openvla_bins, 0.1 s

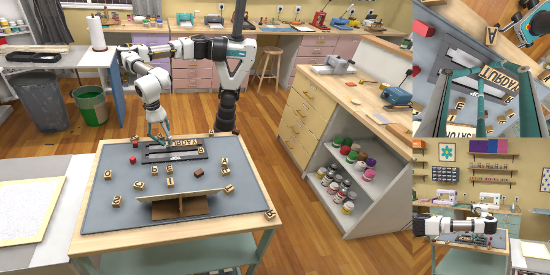R -188 28 1033, 12 74 66, 97 -23 8, 32, tips 0 -9 199, 28 14 199, -24 13 199. Base. Camera 721, 6 -77 -63

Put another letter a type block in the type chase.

127 121 127 128 128 128 91 128 121 128 132 130 128 124 131 128 128 128 128
